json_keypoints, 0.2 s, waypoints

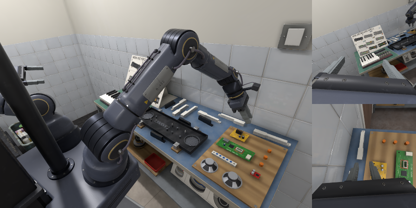R 563 -530 80, 5 -51 -86, -100 3 -7, 30. L 216 486 297, 87 -44 -22, -49 -78 -38, 110. Base. Camera -138 -533 546, 70 51 -51, 54 -84 -10
{"right": {"points": [557.0, -469.2, 183.2, 587.9, -531.1, 82.0, 538.0, -529.8, 78.4]}, "left": {"points": [112.0, 538.9, 322.7, 184.4, 434.8, 272.2, 248.4, 536.8, 321.3]}, "base": [0.0, 0.0, 0.000]}

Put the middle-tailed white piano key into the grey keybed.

{"right": {"points": [566.5, -534.2, 175.1, 591.1, -599.9, 74.6, 541.8, -593.0, 70.5]}, "left": {"points": [111.6, 539.0, 322.6, 184.2, 435.0, 272.2, 248.1, 537.0, 321.3]}, "base": [0.4, 0.9, 0.000]}
